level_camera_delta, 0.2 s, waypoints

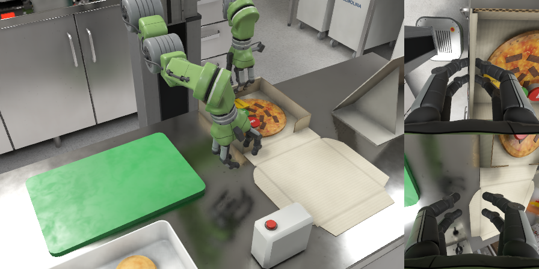R 98 698 778, 31 94 18, 81 -35 46, 40, tips 18 -28 147, 18 28 147, -18 28 146, -18 -28 147. L 120 737 1153, 0 100 0, 50 0 -86, 3, tips 19 10 145, 18 -8 146, -18 -8 146, -18 11 146. Base. Camera 780, 0 63 77, 100 0 0

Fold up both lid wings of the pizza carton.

R500500500500500500499i500500499m500500500r500500500 L479501515500503500497t500475485i500538474m500535475r500462475 B500500500
